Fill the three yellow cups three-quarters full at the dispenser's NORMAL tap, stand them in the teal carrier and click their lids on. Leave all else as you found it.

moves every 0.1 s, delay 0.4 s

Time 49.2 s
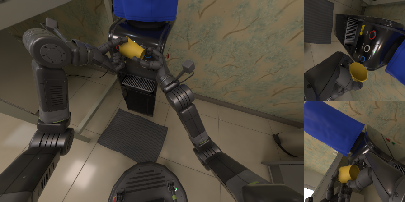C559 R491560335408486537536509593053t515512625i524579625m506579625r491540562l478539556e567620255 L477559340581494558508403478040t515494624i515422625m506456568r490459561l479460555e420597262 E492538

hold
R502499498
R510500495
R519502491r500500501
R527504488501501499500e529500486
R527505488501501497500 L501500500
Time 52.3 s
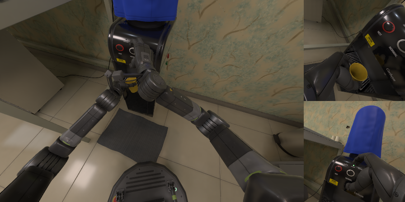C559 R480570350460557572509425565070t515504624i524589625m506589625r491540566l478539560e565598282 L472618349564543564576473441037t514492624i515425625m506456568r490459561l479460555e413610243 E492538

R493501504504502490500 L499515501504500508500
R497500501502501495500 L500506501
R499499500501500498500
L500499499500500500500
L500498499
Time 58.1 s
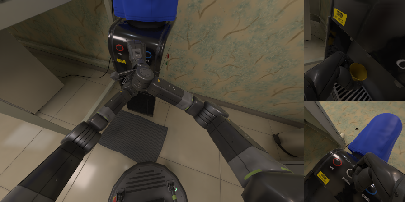C559 R479578367482557580488418556000t521544580i518548624m506544574r490540566l478538560e562591287 L481633384553550569579501439036t515492624i515424626m506458567r490459561l479460555e441600265 E492538

R504503507
R500499500500500500500
R500501498i499504502
hold
Ri499504501
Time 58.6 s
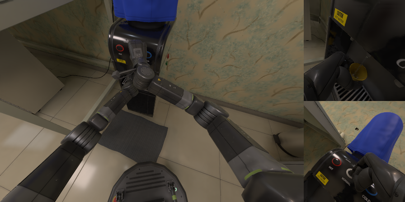C559 R479578369481557580488418555000t521544580i518545623m506544574r490540566l478538560e562591288 L481633384553550569579501439036t515492624i515424626m506458567r490459561l479460555e441600266 E492538

hold
hold
Ri499506502 L500499499
R502501501499501500500i499507502
R503501503i499503501
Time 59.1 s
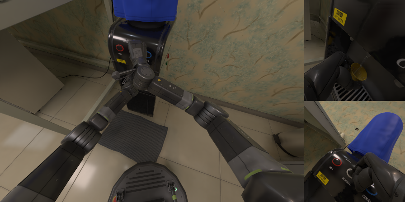C559 R479578368481557580488418555000t521544580i518546624m506544574r490540566l478538560e562591288 L481633384553550568579501439036t515492624i515424626m506458567r490459561l479460555e441600265 E492538

R503501505i499506502
R503501505500501499500i500499500
Ri499504501
Ri500499500
Ri499502501
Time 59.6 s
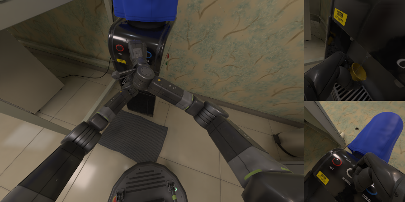C559 R479578369481557580488418556000t521544580i517547623m506544574r490540566l478538560e562591288 L481633384553550569579501439036t515492624i515424626m506458567r490459561l479460555e441600265 E492538

R503503502i500498500
hold
Ri500498499
hold
Ri500501500
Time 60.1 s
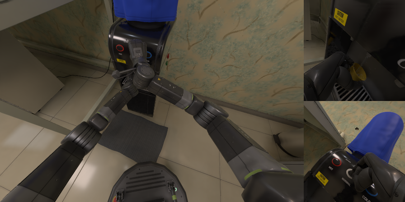C559 R479578370482557580488418556000t521544580i518544622m506544574r490540566l478538560e562591288 L481633384553550568579501439036t515492624i515424626m506458567r490459561l479460555e441600266 E492538

hold
Ri499504502
hold
hold
hold
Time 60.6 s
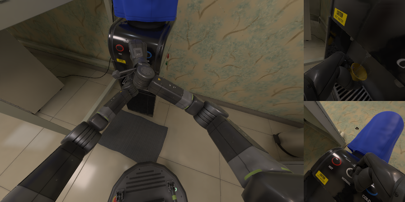C559 R479578370482558580488418556000t521544580i519538620m506544574r490540566l478538560e562591288 L481633384553550568579501439036t515492624i515424626m506458567r490459561l479460555e441600265 E492538

Ri499505502
hold
hold
Ri499505503
hold
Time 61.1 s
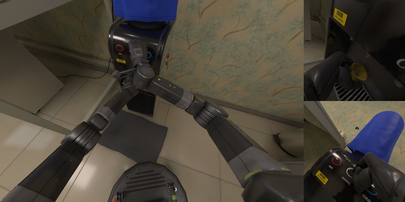C559 R479578370482558580488418556000t521544580i519538620m506544574r490540566l478538560e562591288 L481633384553550569579501439036t515492624i515424626m506458567r490459561l479460555e441600265 E492538

hold
Ri499505502
hold
Ri499506502
Ri499506503
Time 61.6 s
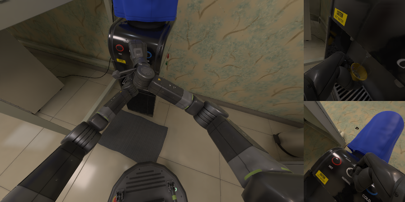C559 R479578370482558580488418556000t521544580i519538620m506544574r490540566l478538560e562591288 L481633384553550568579501439036t515492624i515424626m506458567r490459561l479460555e441600265 E492538

hold
Ri499505503
hold
hold
hold
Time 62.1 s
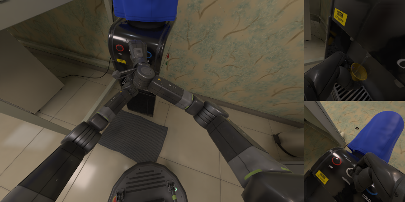C559 R479579370482558580488418556000t521544580i519539620m506544574r490540566l478538560e562591288 L481633384553550568579501439036t515492624i515424626m506458567r490459561l479460555e441600265 E492538

hold
hold
Ri499506503
hold
hold
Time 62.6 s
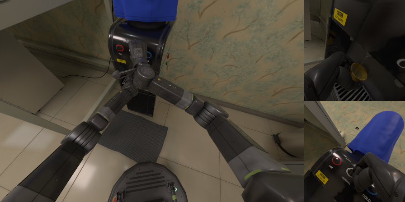C559 R479579370482558580488418556000t521544580i519538620m506544574r490540566l478538560e562591288 L481633384553550568579501439036t515492624i515424626m506458567r490459561l479460555e441600265 E492538

Ri498507503
hold
Ri498508503
hold
hold
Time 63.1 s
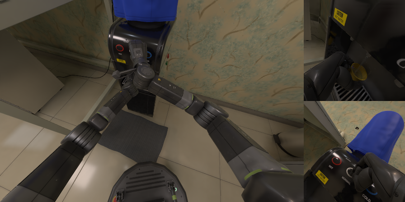C559 R479579370482558580488418556000t521544580i519538620m506544574r490540566l478538560e562591288 L481633384553550568579501439036t515492624i515424626m506458567r490459561l479460555e441600265 E492538

Ri498508504
hold
Ri498507503
Ri498508503
hold
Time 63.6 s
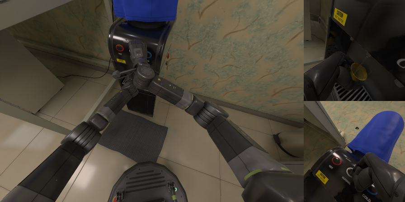C559 R479579370482558580488418556000t521544580i519539620m506544574r490540566l478538560e562591287 L481633384553550568579501439036t515492624i515424626m506458567r490459561l479460555e441600265 E492538

hold
hold
hold
hold
R500498500
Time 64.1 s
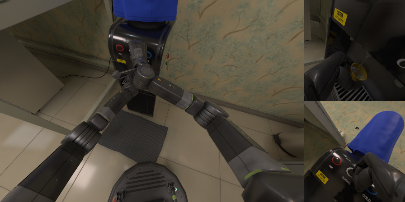C559 R479579369482558580488418556000t521544580i519539620m506544574r490540566l478538560e562591287 L481633384553550568579501439036t515492624i515424626m506458567r490459561l479460555e441600265 E492538

R499496495i498507503
R497494489
R496493486
R496493486
R497495491i500502501
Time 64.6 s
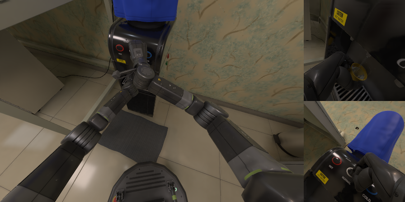C559 R479579369482558580488418557000t521544580i519539620m506544574r490540566l478538560e562591287 L481633384553550568579501439036t515492624i515424626m506458567r490459561l479460555e441600265 E492538

hold
hold
R500499499
hold
hold
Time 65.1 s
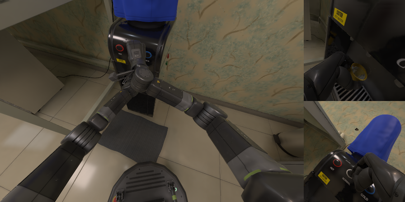C559 R478576364482558580488418556000t521544580i518546623m506544574r490540566l478538560e562592287 L481633383553550568579501439036t515492624i515424626m506458567r490459561l479460555e441600265 E492538

hold
hold
hold
hold
hold
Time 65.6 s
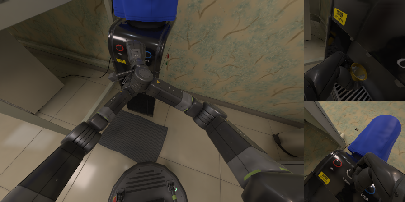C559 R478576364482558580488418556000t521544580i518548624m506544574r490540566l478538560e561592287 L481633383553550568579501439036t515492624i515424626m506458567r490459561l479460555e441600265 E492538

hold
hold
hold
hold
R498497495 L498498494
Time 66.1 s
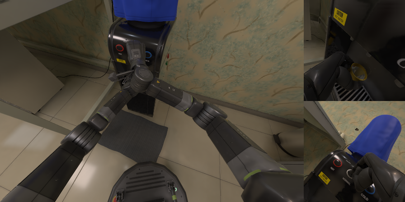C559 R478576364482558580488418556000t521544580i518548624m506544574r490540566l478538560e561592287 L481633383553550568579501439036t515492624i515424626m506458567r490459561l479460555e441600265 E492538

R497495490 L497498489
R494492484e497500500 L494499482
R494490480e497499500 L492498477
R495488476500499500500e499499501 L490498471
R499486475499498499500 L489498466
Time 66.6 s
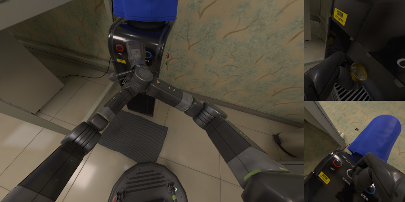C559 R477576363483558580488418556000t521544580i518548624m506544574r490540566l478538560e561592287 L481633382553550568579501439036t515492624i515424626m506458567r490459561l479460555e439602263 E492538

R507483477498496499500 L487497460
R514480480497494498500 L485494456e467513469
R520479483496493498500 L484488456
R521480485495492497500 L484483458
R522481486495492497500 L483475463500501500500
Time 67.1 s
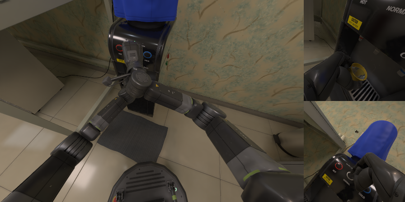C559 R476571353481558579486419557000t521544580i518548624m506544574r490540566l478538560e562592287 L477633369553550568579501439036t515492624i515424626m506458567r490459561l479460555e428610252 E492538

R522481486495492497500 L483469467e469495483
R522480486495492498500 L483461471e469490489
R522480485495492498500 L484455474500502499500e470486493
R521480485496492497500 L484448479e473483499
R521480486496492497500 L484444482500502500500e476481503
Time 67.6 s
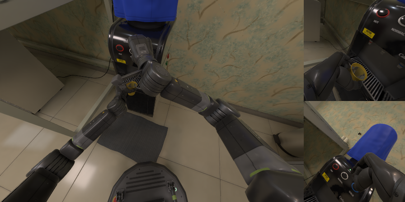C559 R485562345474565572475424560000t521544580i518548624m506544574r490540566l478538560e575586289 L469625349553550568579501438036t515492624i515424626m506458567r490459561l479460555e412612240 E492538

R522480486495492497500 L485442483e478479507
R522480486495492497500 L485441483500502500500e479477508
R522480485495492497500 L485442483e480475509
R521481486495492498500 L484443483e481475509
R521481486495492498500 L484443483501501500500e483473511
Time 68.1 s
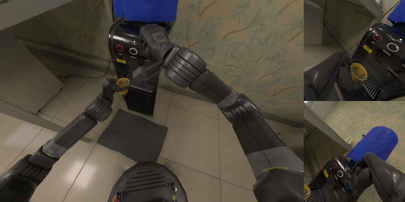C559 R495553338468571563464430561000t521544580i518548624m506544574r490540566l478538560e589577288 L461602338555550567577500437036t515492624i515424626m506458567r490459561l479460555e399604239 E492538

R522480486495492497500 L484442483500502500500e484472511
R521480485495492497500 L485442483500502500500e486471512
R521480485495492498500 L485443483500502500500e488470512
R521482486495492498500 L486448484e489471511
R520482487496492498500 L488454486
